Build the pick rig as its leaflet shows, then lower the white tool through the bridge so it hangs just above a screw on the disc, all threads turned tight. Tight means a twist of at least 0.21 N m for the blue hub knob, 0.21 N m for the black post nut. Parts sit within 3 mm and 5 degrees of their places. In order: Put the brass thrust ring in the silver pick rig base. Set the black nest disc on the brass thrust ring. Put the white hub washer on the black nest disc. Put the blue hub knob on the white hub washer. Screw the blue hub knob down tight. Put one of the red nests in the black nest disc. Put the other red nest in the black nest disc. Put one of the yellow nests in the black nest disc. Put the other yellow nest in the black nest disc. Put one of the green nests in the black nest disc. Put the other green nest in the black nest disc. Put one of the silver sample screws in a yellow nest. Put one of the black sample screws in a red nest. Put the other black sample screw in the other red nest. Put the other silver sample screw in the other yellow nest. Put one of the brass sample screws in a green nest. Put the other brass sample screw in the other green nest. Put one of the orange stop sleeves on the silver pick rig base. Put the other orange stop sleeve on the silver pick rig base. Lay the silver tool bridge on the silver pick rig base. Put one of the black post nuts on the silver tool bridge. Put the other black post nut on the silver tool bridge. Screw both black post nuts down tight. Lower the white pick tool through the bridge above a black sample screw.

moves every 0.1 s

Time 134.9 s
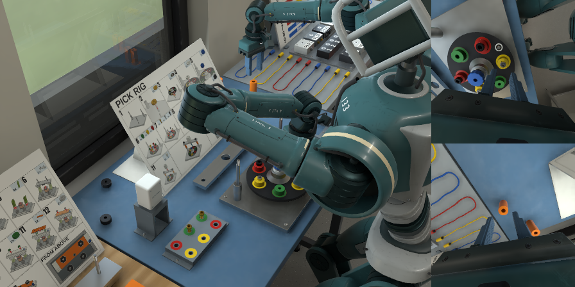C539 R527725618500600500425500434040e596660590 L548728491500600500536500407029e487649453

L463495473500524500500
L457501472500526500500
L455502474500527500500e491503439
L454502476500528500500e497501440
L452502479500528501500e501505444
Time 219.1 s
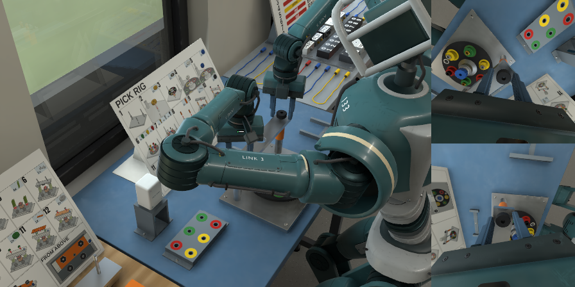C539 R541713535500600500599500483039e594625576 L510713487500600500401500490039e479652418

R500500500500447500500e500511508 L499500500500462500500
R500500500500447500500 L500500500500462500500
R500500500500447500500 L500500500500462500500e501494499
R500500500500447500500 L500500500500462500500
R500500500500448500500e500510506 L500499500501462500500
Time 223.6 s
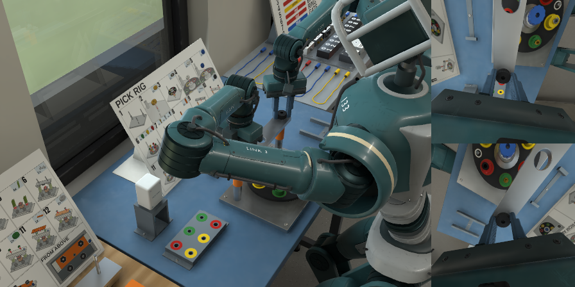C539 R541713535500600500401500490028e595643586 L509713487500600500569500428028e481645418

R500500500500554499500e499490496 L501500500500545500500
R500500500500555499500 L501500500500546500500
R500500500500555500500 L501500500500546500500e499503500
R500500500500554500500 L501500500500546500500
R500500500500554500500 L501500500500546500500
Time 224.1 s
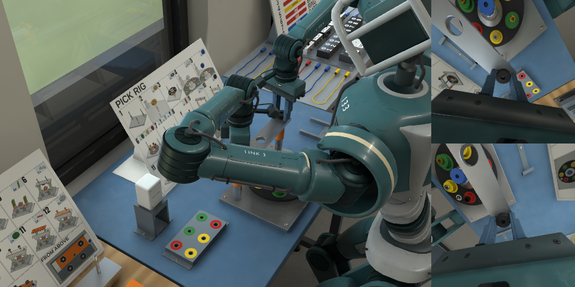C539 R541713535500600500438500578028e595639584 L509713487500600500492500400028e480648417

R500500500500555500500e500491496 L501500500500546500500
R500500500500555500500 L501500500500546500500
R500500500500555500500 L501500500500546500500e499503499
R500500500500554500500e500489494 L501500500500546500500
R500500500500554500500 L501500500500546500500
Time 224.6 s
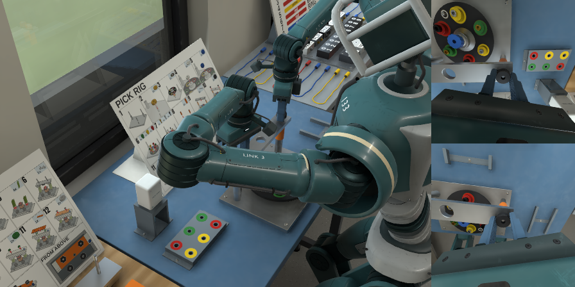C539 R541713535500600500532500595028e595634582 L509713487500600501421500439028e479651417

R500500500500552500500 L501500500500544500500
R500500500500534500500 L501500500500529500500
L500500500500511500500
hold
R501500499500501500500
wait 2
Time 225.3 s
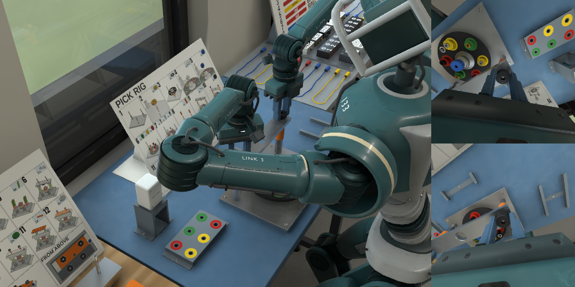C539 R541713535500600500573500568028e595631581 L509713487500600501403500477028e479652417

R501500499500501500513
hold
hold
hold
R500499500 L501500501500502500500
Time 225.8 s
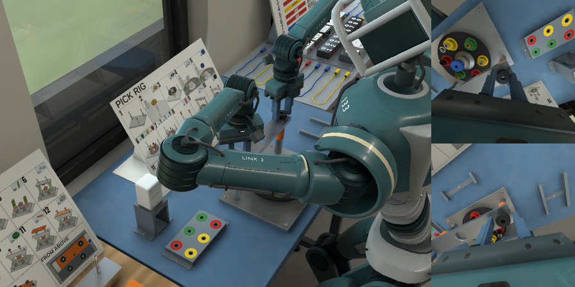C539 R541713535500600500574500568041e595631581 L509713487500600501403500477028e479652417

R499492501 L501500501500514500500
R500484502500497500500 L501500501500525500500e500499501
R503478506500489500500 L501500500500520500500
R507476509500480500500e519496504 L501500500
R510481513500472500500e521501507
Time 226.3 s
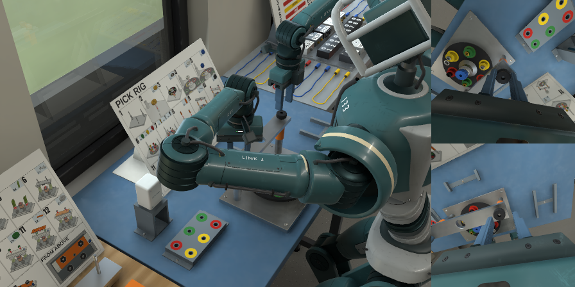C539 R543703538499600500558500582041e600629582 L509713487500600501400500500028e479652417

R513489514500467499500e521507510
R513498515500466499500e519512511
R513503516500466500500e519514511
R513506516500465500500e519514510
R513506516500465500500
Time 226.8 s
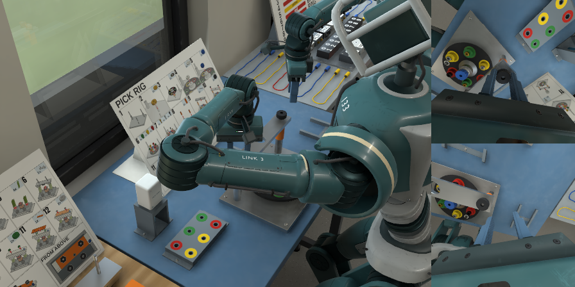C539 R549703545500600500504500600041e611635587 L509713487500600500400500500028e479652417

R513506515500465500500
R513506515500465500500
R513507515500465500500
R513507515500466500500e519512504
R513506516500466500500e519510502
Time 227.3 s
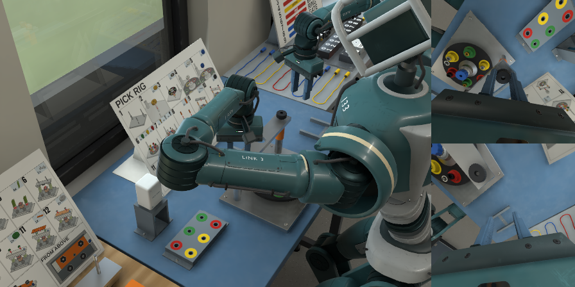C539 R557707554500600500438500579041e622644590 L509713487500600500400500500028e479652417

R513506516501465500500
R513506515500465500500
R513506515500465500500
R513506515500465500500
R512507516500465500500
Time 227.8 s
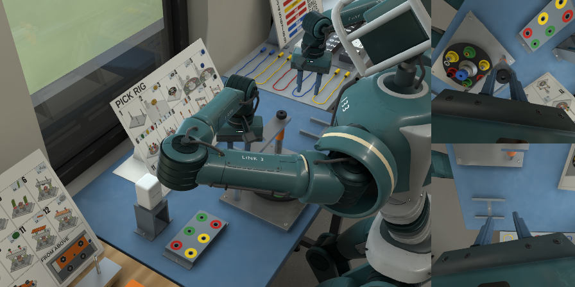C539 R564710562499600499403500525041e633651591 L509713487500600500400500500028e479652417

R512506515500467499500
R512506514501469500500e515507497
R509505511501475500500
R506504508500483500500
R503502504500492500500
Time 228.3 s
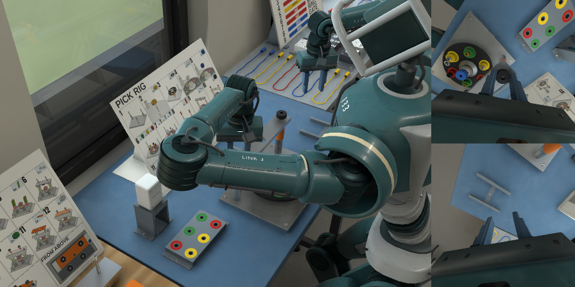C539 R569713568500600500402500481041e640655590 L509713487500600500400500501028e479652417

R501501501500497500500
hold
hold
L501500500500514500500
L501500500500526500500
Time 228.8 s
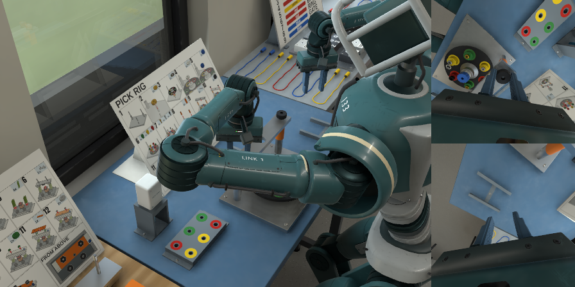C539 R569713568500600500402500480041e641656590 L509713487500600500400500507029e479653417

L501500500500521500500
hold
hold
L501500500500501499510
hold
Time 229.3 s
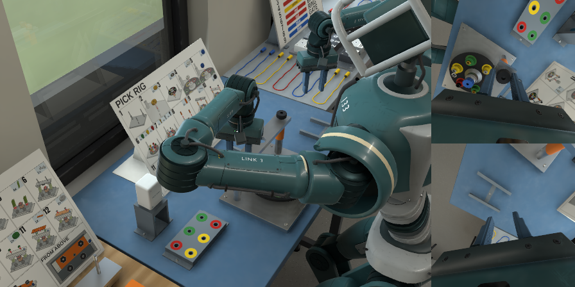C539 R569713568500600500402500480041e641656590 L510713487500600500403500525032e479653417

hold
hold
L499500500500497500500
L499500500500483500500
L500500500500468500500e501495500
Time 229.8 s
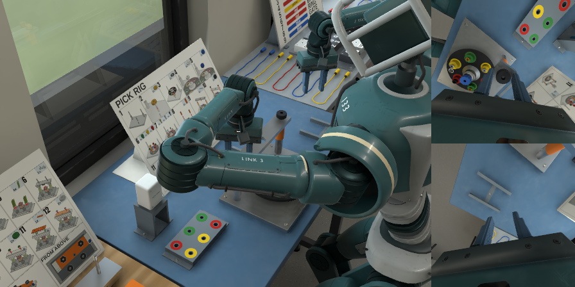C539 R569713568500600500402500480041e641656590 L509713487500600500400500509039e479653417

L500500500500460500500
L500500500500462500500
L500500500500476500500
hold
hold
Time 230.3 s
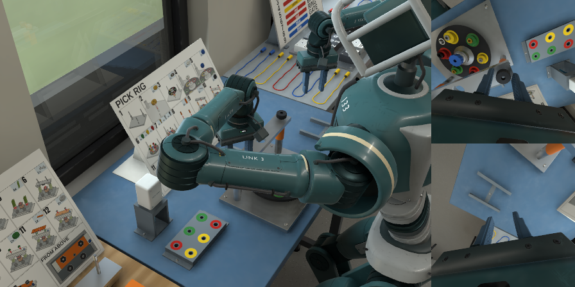C539 R569713568500600500402500480041e641656590 L510713487500600501406500465039e479652417

L500500500500500500476
hold
hold
hold
L501500500500502500500
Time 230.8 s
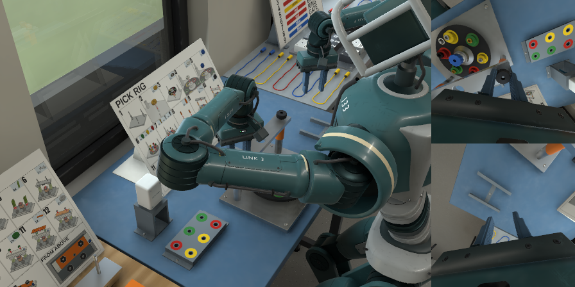C539 R569713568500600500402500480041e641656590 L509713487500600501406500465028e479652417

L501500500500508500500
L500500500500514500500
L500500501500512500500
hold
hold
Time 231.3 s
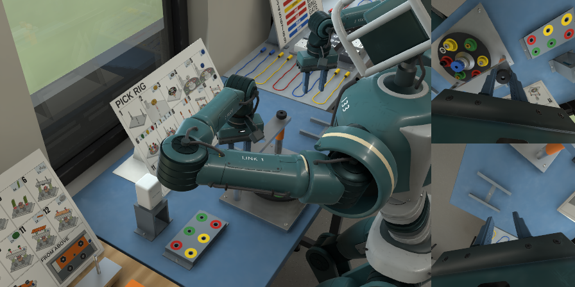C539 R569713568500600500402500480041e641656590 L509713487500600500402500478028e479652417

L501500500500501500511
hold
hold
hold
L499500500500496500500
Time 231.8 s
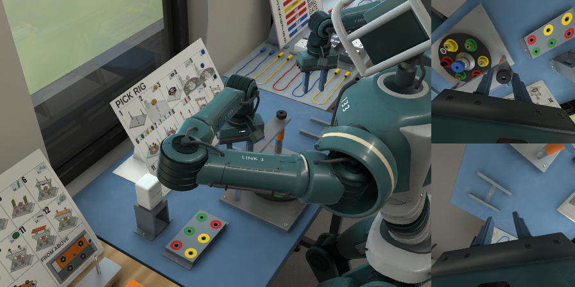C539 R569713568500600500402500480041e641656590 L510713487500600500402500478039e479652418

L499500500500477500500e501495500
L500500500500456500500
L500500500500446500500
L500500500500448500500e501494499
L500500500500466500500
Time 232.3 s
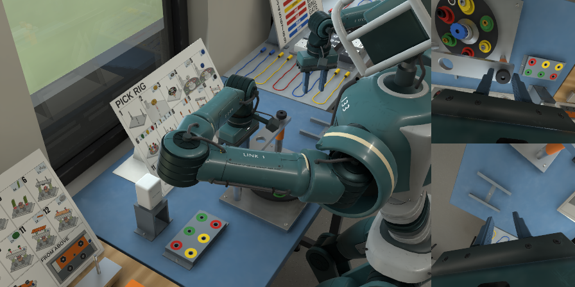C539 R569713568500600500402500480041e641656590 L509713487500600500446500416039e480650417

L501500500500488500500
hold
L500500500500500500476
hold
hold
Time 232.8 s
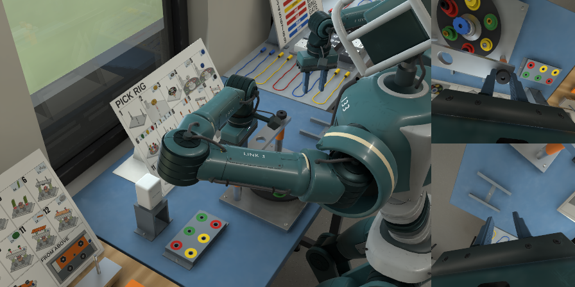C539 R569713568500600500402500480041e641656590 L510713487500600500450500413028e480649418

hold
L500500501500504500500
L500500501500523500500
L500500501501544500500
L500500501501555500500e499505498
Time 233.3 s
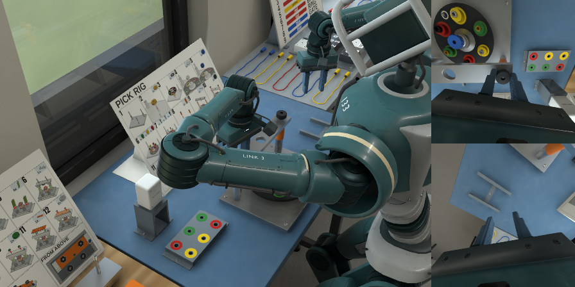C539 R569713568500600500402500480041e641656590 L509713487500600501419500441028e479651417

L500500501500553500500
L500500501500535500500
hold
hold
hold
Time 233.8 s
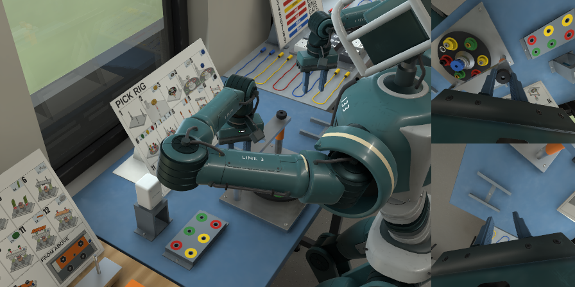C539 R569713568500600500402500480041e641656590 L509713487500600501403500477028e479652417

L501500500500509500500
L501500500500515500500
L501500500500512500500
hold
hold
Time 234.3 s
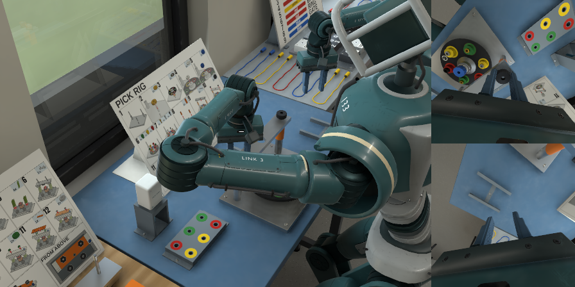C539 R569713568500600500402500480041e641656590 L509713487500600500400500491028e479653417

L501500501500501500511
hold
L500500500
hold
L500500500500497500500
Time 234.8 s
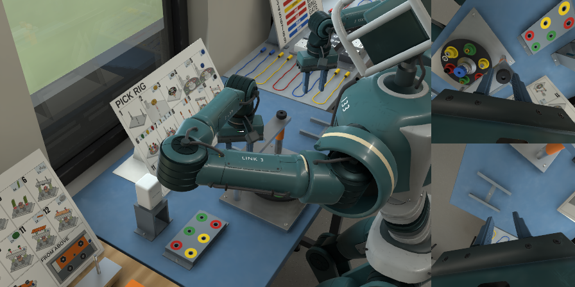C539 R569713568500600500402500480041e641656590 L510713487500600500400500491039e479653417

L500500500500482500500e501496501
L500500500500466500500
L500500500500458500500
L500500500500457500500e501495500
L500500500500457500500
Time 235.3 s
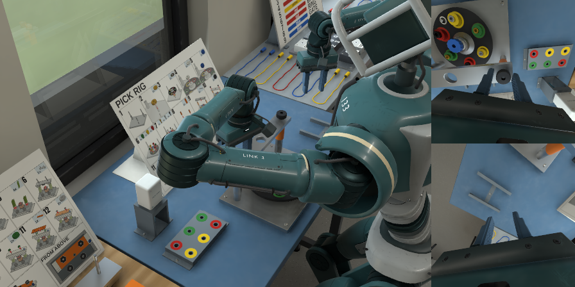C539 R569713568500600500402500480041e641656590 L510713487500600500421500438039e479651418

L500500500500460500500
L500500500500475500500
hold
hold
L500500500500500500476
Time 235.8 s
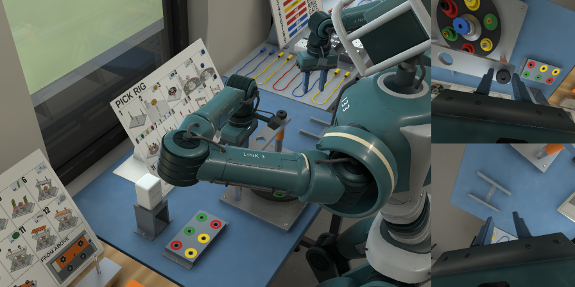C539 R569713568500600500402500480041e641656590 L510713487500600500450500414039e480650418

hold
hold
hold
L500500500501504500500
L500500500501523500500e500501498
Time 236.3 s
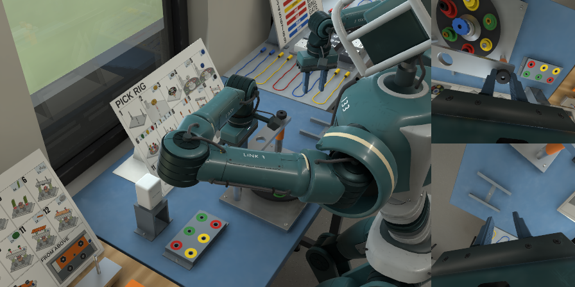C539 R569713568500600500402500480041e641656590 L509713487500600501445500416028e480650417

L500500500500544500500
L501500500500555500500
L500500501500553500500e499504500
L500500501500534500500
hold
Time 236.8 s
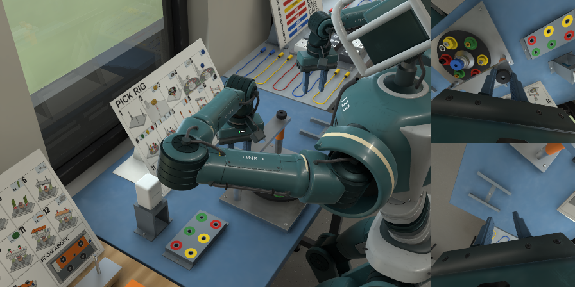C539 R569713568500600500402500480041e641656590 L509713487500600501403500477029e479652417

L501500500
hold
L501500500500501500511
hold
hold
hold
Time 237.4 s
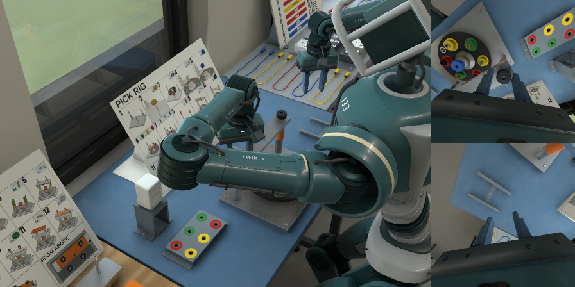C539 R569713568500600500402500480041e641656590 L510713487500600501403500478039e479652417

L500500500500496500500
L500500500500477500500
L500500500500457500500
L499500500500447500500e501493499
L499500500500449499500
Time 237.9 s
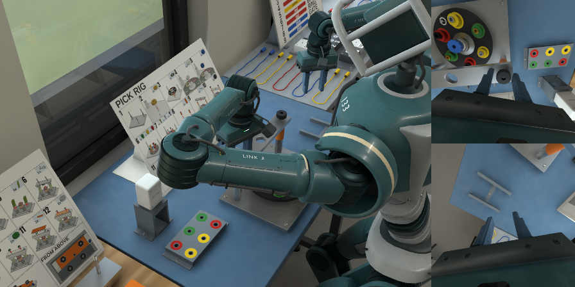C539 R569713568500600500402500480041e641656590 L510713487500600501420500440040e479651417

L500500500500467500500
L500501500500488500500
L500500500
L500500500500500500475
hold
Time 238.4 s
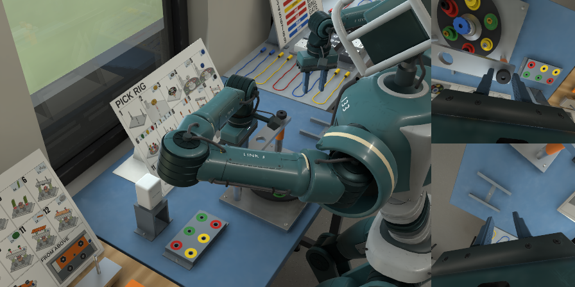C539 R569713568500600500402500480041e641656590 L509713487500600501450501413035e480650417

hold
hold
L500500500500504500500
L500500500500523500500
L500500500500544500500e500503501
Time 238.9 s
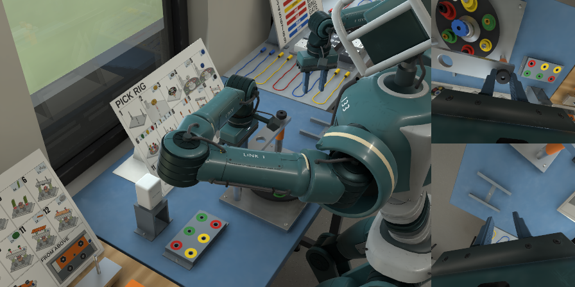C539 R569713568500600500402500480041e641656590 L509713487500600500446500416028e479650417

L501500500500555500500
L500500500500553500500
L500500501500535500500
hold
L501500500500503500500
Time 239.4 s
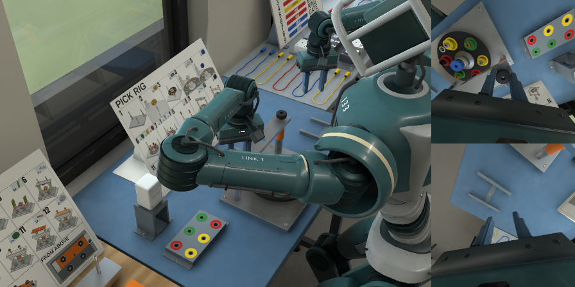C539 R569713568500600500402500480041e641656590 L509713487500600501403500477029e479653417

hold
L501500500500501500513
hold
hold
hold
L499499500
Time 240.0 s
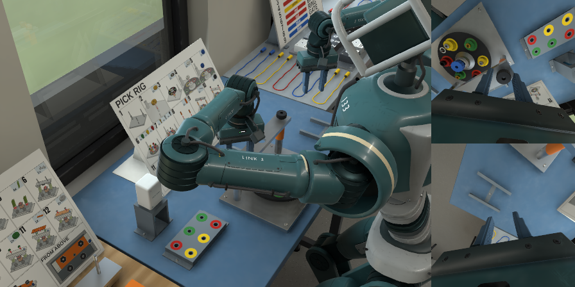C539 R569713568500600500402500480041e641656590 L510713487500600501402500478042e479653417

L499492500
L498484499500498500524
L492477497500494500500e504486493
L484474494500489500500
L471480489500481500500
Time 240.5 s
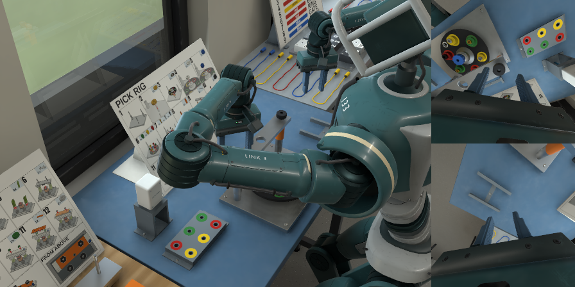C539 R569713568500600500402500480041e641656590 L506704486500600501405500470063e480648414

L460490484500474500500
L452495482500470500500
L451497481500469500500
L451497481500470500500
L450498481500474500500
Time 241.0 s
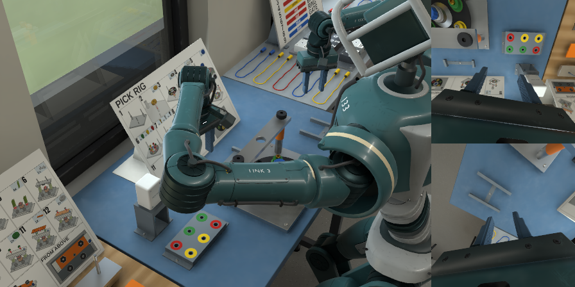C539 R569713568500600500402500480041e641656590 L482700477500600501433501426066e482650401

L449498481500484500500e504501487
L451498481
L456499483
L463504486
L475510491
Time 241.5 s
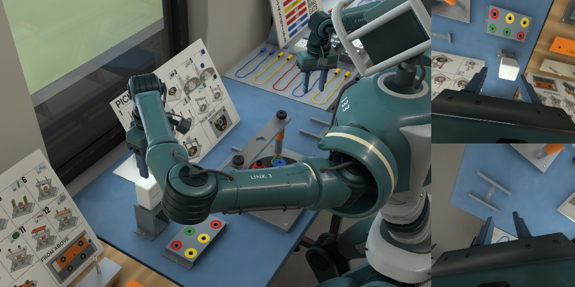C539 R569713568500600500402500480041e641656590 L459699469501600501444501417066e483652397

L487514495
L495511498
hold
hold
hold
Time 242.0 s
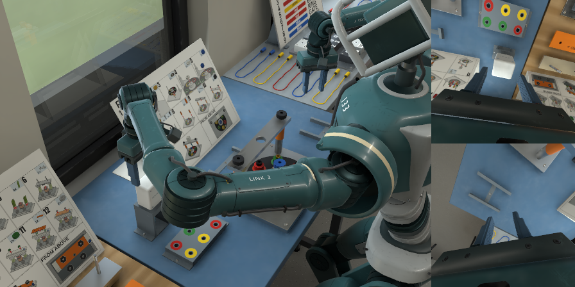C539 R569713568500600500402500480041e641656590 L453704467500600501444501417066e483654397

L501507500500499501500
L501516500
L501523499499499500500
L500524500
L500520500
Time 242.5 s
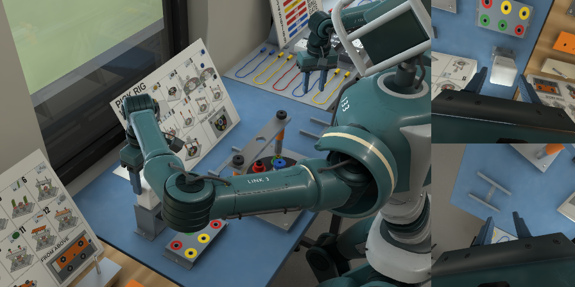C539 R569713568500600500402500480041e641656590 L454712467499600500445500416066e482657397

L501516500
hold
L500503500
hold
L500500500500500500470
hold
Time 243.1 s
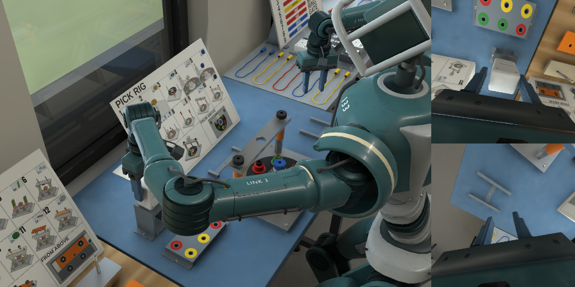C539 R569713568500600500402500480041e641656590 L454716467499600501445500416064e482658396

hold
hold
hold
hold
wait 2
L500490500
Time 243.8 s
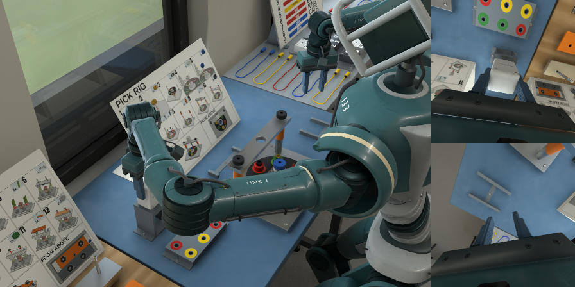C539 R569713568500600500402500480041e641656590 L454716467500600501445500416050e482658396

L500480500
L500469501e502485501
L500463500e502484502
L500461500e502486502
L501462501
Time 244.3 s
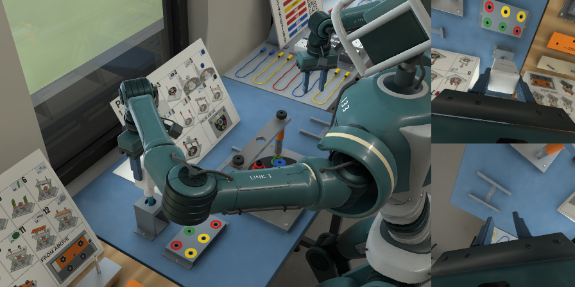C539 R569713568500600500402500480041e641656590 L454699467499600500445500416050e483652397

L507465505
L516468510
L528477518
L538485525
L544490529e499487516
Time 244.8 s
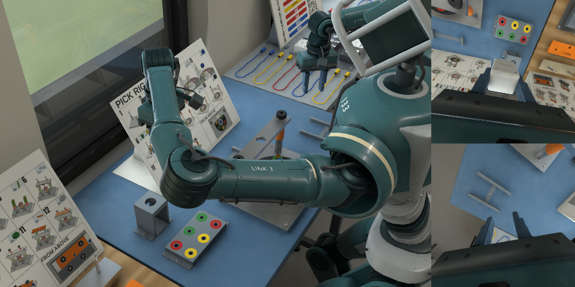C539 R569713568500600500402500480041e641656590 L468687475499600500445500416050e483647401

L545491530
L546491530500501500500
L547491530
L546491530
L546491529e503484531
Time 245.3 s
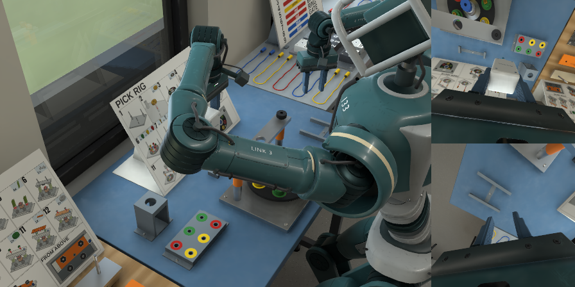C539 R569713568500600500402500480041e641656590 L493683491499600500445499417050e483640415

L546491530e506482533
L546491530e508483536
L546491530e510484538
L544492529e512485538
L540495526e512489535
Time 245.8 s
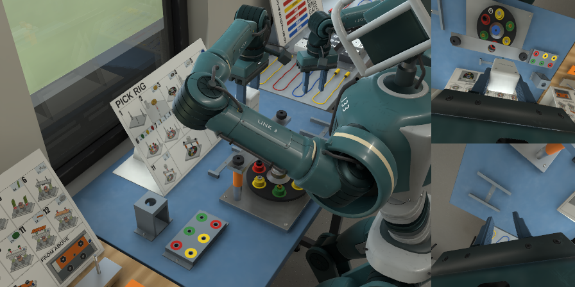C539 R569713568500600500402500480041e641656590 L518679506499600499445499417050e488631435

L534499522e511493530
L522507515e507498520
L512513508e502503512
L504510503e500503505
L501503501
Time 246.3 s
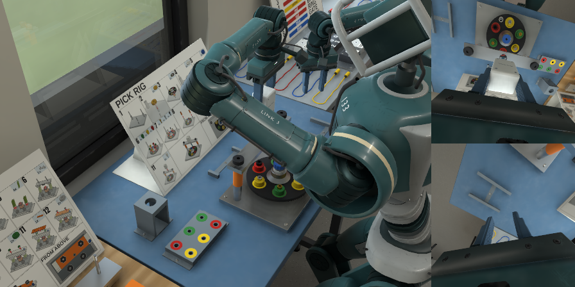C539 R569713568500600500402500480041e641656590 L526683511500600500445499417050e491630445

L500499500500501500500
hold
L500499499
hold
L500501499
L500503500
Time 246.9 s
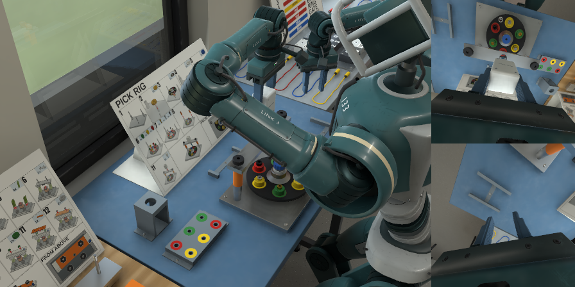C539 R569713568500600500402500480041e641656590 L527683511499600500444499417050e491630444

L500505500
L500507500
L500513500
L500519500
L500523499
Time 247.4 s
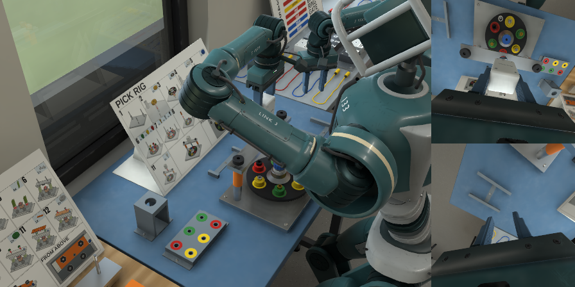C539 R569713568500600500402500480041e641656590 L526689511499600500444499417050e490633445

L500524500
L500525500
L500524500e497508502
L500520500e498506502
L500513500e498505501
